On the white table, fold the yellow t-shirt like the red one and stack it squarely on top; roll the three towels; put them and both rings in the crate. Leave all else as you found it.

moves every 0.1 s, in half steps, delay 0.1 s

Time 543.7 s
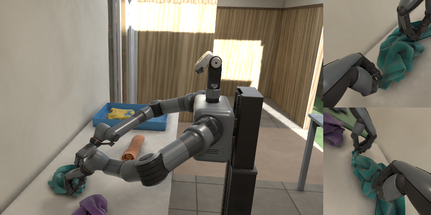C518 R408690568489599489431484430000t515552618i524554623m506556623r487552621e496630649 L408689527491600502597510478000t517457622i525441625m506444624r487449621e495620455

R511462513502512498500t501492505i500497500m500497501r500500499e504480520 L507462505
R514452521502516498500t501495502i500496499m500499500 L509454509500504500500
R517448528500518498500t501497501i500495498m500499499r500503500 L507448513500506502500
R512462521500514500500t501498501m500499499 L505462511
R505486510t501498501i500496499
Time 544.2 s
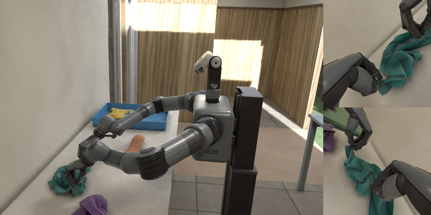C518 R411678572489599491421486440000t516547621i524555625m506554625r487551621e499626655 L409678528491600502596509474000t517457622i525441625m506444624r487449621e496614454

L500500500
Rt501497500
hold
Rt500497500i500497499
hold
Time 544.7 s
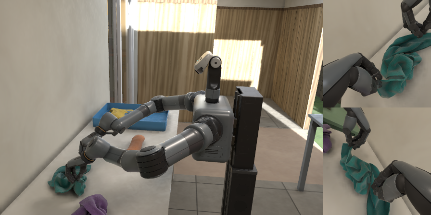C518 R411677574489599492420486442000t516546621i524554625m506554625r487551621e500625656 L409676529491600502596510474000t517457622i525441625m506444624r487449621e496613453

hold
Rt500498501 L500500500
hold
R500500500500502500500
R502508498498506504500t500496501i500501500m500501500r500502500
R505516493497512506500t500492501i500504500m500502500r500504500
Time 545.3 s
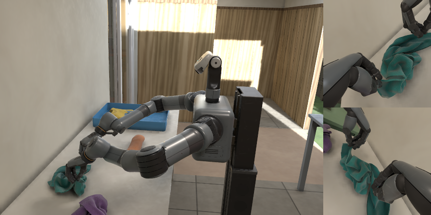C518 R411677574489599492420486442000t516545621i524554625m506554624r487551621e500625656 L409676529491600502596510474000t517457622i525441625m506444624r487449621e496613453

R507520491495514509500t500486501i501509500m500507500r499508500
R505518491495514509500t500492501i500505500m500503500r500505500
R505520491497514508500t500491501i501508500m500507500r499508500
R505520491497516508500t501496501i500504500m500504500
R505520491495516509500t501493500i501507500m500508500r499508500
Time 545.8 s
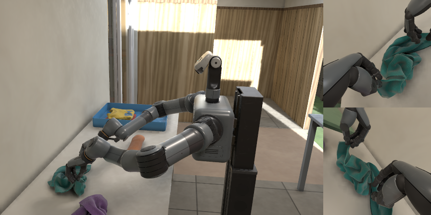C518 R412681571480598490415478453011t515533623i525561625m506559624r486559621e503634656 L409676529491600502596510474000t517457622i525441625m506444624r487449621e496613453

R505518491495514509500t501497500i500502500m500503500r500503500
R505520491497514508500t500494500i501505500m500507500r499506500
R503520492497514508500t500498500i500502499m500503500r500503500
R501522492497510506500t500496500i500504499m500504500r500505500
R497524494496506504500t500498501i500502500
